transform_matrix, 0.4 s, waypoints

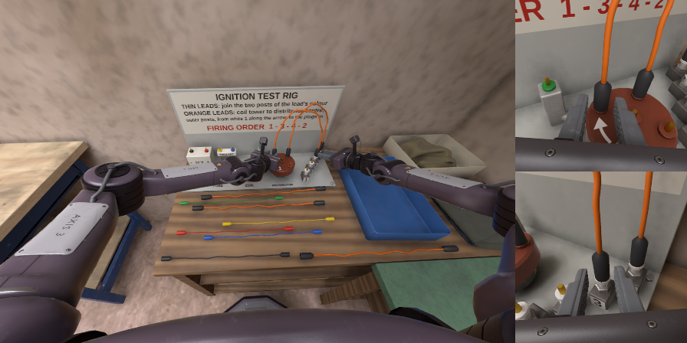R 703 -342 108, 77 47 -43, 52 -85 1, 28. L 693 -103 128, 81 -41 -43, -45 -89 -1, 29. Base. Head -3 48. Camera 138 -7 645, 66 -4 -75, -6 -100 0
right matrix: 0.361 0.524 0.771 0.703 0.230 -0.852 0.471 -0.342 0.904 0.008 -0.428 0.108; gripper: 0.028
left matrix: 0.378 -0.453 0.807 0.693 -0.202 -0.891 -0.406 -0.103 0.904 -0.010 -0.428 0.128; gripper: 0.029
base: 0.000 0.000 0.000
head: -0.058 0.839

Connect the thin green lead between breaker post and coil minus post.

right matrix: 0.400 0.591 0.701 0.614 0.370 -0.803 0.466 -0.391 0.839 0.073 -0.540 0.118
left matrix: 0.423 -0.521 0.741 0.616 -0.339 -0.850 -0.404 -0.062 0.840 -0.080 -0.536 0.137
